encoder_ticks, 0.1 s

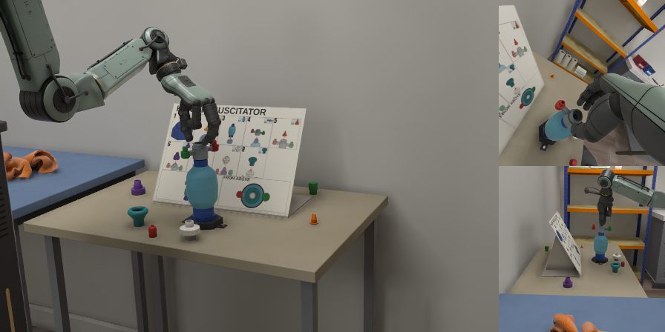R joints 10 7 104 -39 -108 77, 487 -197 997, 0 1 -100, -20 -98 -1, 42, tips 19 26 148, 30 87 150, 8 87 150, -13 49 79. Torso joints 821. Base. Camera -890 -992 1328, 87 42 -25, 42 -91 -4
2164,2130,3237,1605,817,2928,42,19,26,148,30,87,150,8,87,150,-13,49,79,821,0,0,2048

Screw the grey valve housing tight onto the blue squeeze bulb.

2185,2069,3311,1652,940,2745,42,20,25,148,31,87,150,9,88,150,-13,49,79,821,0,0,2048
